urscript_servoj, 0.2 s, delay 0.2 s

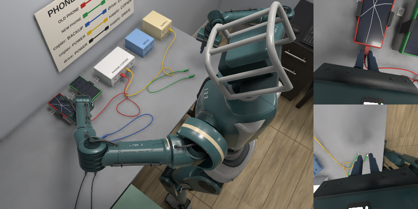R joints 106 89 -108 133 89 -87 126, 308 -341 144, 1 1 -100, -99 -15 -1, 20. L joints 97 46 -122 86 84 -50 46, 570 294 49, 31 0 -95, 2 -100 0, 12. Torso joints 434. Base. Camera -5 568 1122, 27 -44 -85, -80 -60 5
servoj([1.8518, 1.5458, -1.8866, 2.3219, 1.5506, -1.5254, 2.1967]) # right
rq_move(210) # right
servoj([1.6993, 0.7996, -2.1338, 1.4990, 1.4615, -0.8734, 0.7958]) # left
rq_move(228) # left
set_torso([0.434])
set_base([0.000, 0.000, 0.0000])

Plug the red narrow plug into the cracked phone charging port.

servoj([1.6974, 0.8010, -2.1327, 1.4991, 1.4592, -0.8701, 0.7950]) # left
rq_move(201) # left
set_base([0.000, 0.000, 0.0004])
